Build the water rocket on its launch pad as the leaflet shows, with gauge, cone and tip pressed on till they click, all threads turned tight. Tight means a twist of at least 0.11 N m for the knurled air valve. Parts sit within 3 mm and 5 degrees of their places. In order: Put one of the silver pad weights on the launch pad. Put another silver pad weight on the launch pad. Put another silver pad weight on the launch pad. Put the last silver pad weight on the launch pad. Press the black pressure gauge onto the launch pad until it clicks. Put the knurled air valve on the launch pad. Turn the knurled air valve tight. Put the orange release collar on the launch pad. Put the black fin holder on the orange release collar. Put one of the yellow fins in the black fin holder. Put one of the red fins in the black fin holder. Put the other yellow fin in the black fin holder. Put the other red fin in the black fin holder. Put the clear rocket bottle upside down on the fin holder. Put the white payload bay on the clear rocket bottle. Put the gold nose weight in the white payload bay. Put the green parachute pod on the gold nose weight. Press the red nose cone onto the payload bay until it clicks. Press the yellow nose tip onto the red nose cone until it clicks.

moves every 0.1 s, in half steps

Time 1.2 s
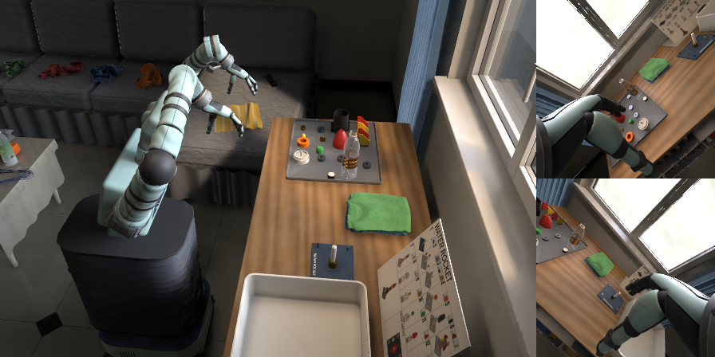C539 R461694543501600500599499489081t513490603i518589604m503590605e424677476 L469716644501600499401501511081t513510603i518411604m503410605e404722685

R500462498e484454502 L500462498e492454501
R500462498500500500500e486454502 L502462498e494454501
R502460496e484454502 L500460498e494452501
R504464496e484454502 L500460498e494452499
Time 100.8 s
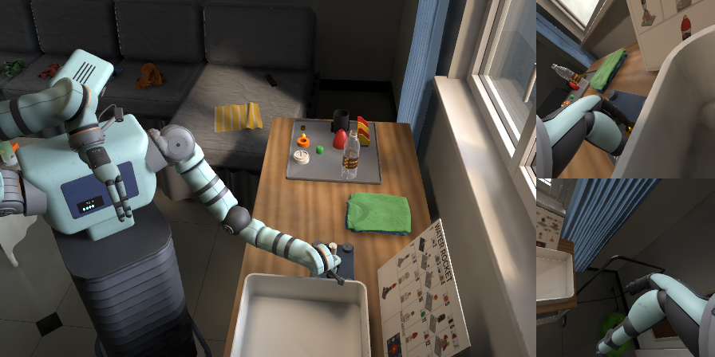C539 R421651417500600500553500415081t513490603i518589604m503590605e336622423 L544799486500600500448500415012t513478604i513444605m505462552e467752505

L498498502
hold
hold
L498498498502500498500
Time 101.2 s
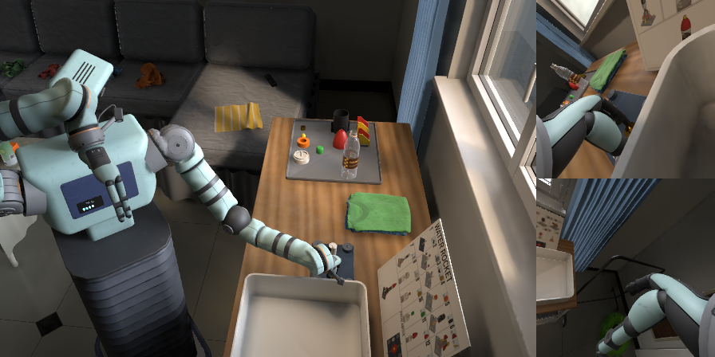C539 R421651417500600500553500415081t513490603i518589604m503590605e336622423 L544800486500600500448500415012t513478604i513444605m505462552e467752505

L498502494504500498500
L496508494
L496510498502500500500
L498508502
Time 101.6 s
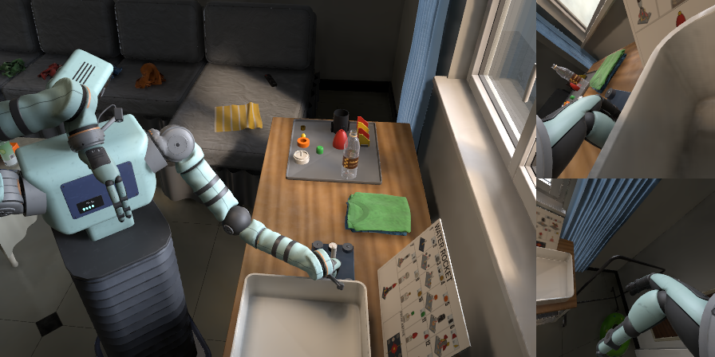C539 R421651417500600500553500415081t513490603i518589604m503590605e336622423 L544802485501600503448503415012t513478604i513444605m505462552e468751504

L498504504
L496500504
L496500504
L498502502
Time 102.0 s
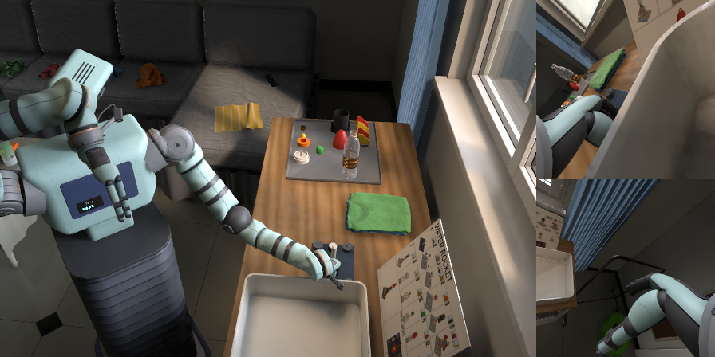C539 R421651417500600500553500415081t513490603i518589604m503590605e336622423 L544803486501600503448503415012t513478604i513444605m505462552e468751505

L498504502
hold
hold
hold
L496496500496508500500
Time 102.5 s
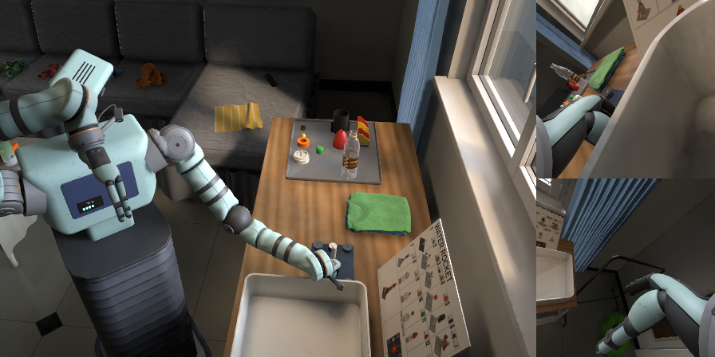C539 R421651417500600500553500415081t513490603i518589604m503590605e336622423 L544804486501600503448503415012t513477604i513444605m505462552e468751505

L496496500494516500500
L498496500496526500500
L498498500498538500500
L498498500500564500500
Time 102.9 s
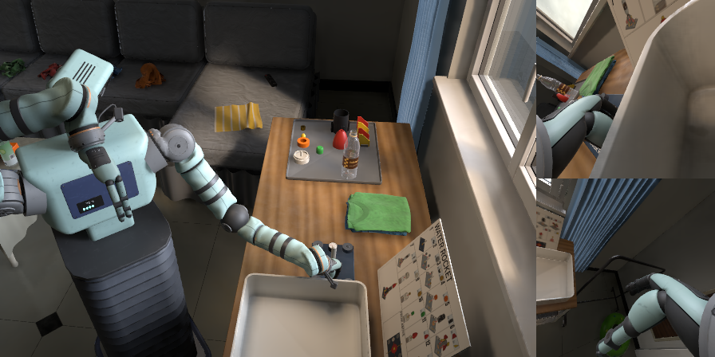C539 R421651417500600500553500415081t513490603i518589604m503590605e336622423 L544804486500600500432500427012t513477604i513443605m505462552e466755511

L498496500500590500500
L498498502498602500500e504506620
L496498502498604500500
L496498500498604500500
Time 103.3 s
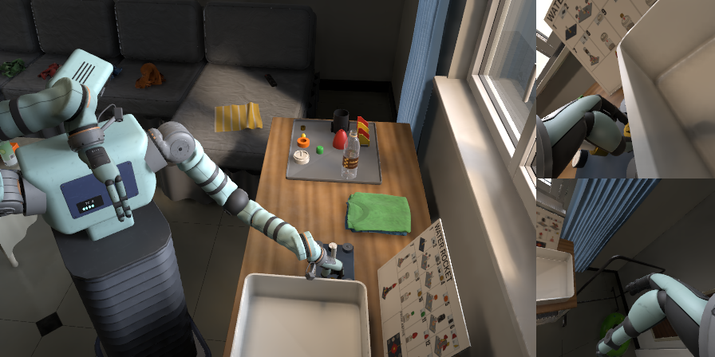C539 R421651417500600500553500415081t513490603i518589604m503590605e336622423 L544804486500600501400500491012t513477604i513443605m505462552e466756535

L496498500498606502500
L496498500498606502500
L496498500498602502500t501493499
L496496502498588502500
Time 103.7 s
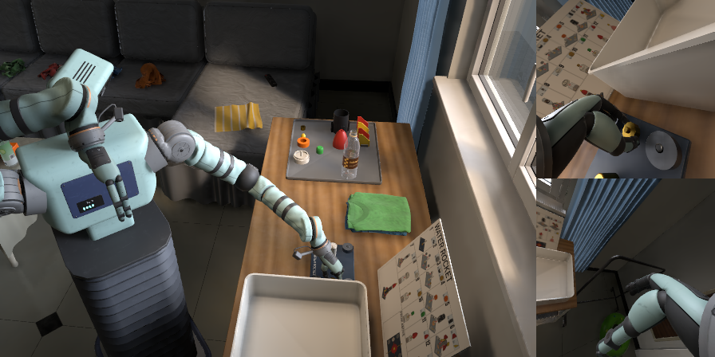C539 R421651417500600500553500415081t513490603i518589604m503590605e336623422 L544804485500600501424499565011t511476604i513442605m505462552e476744551

L498496502496570502500
L500496502496540502500
Lt503493498i502512496
L496496500500502500500
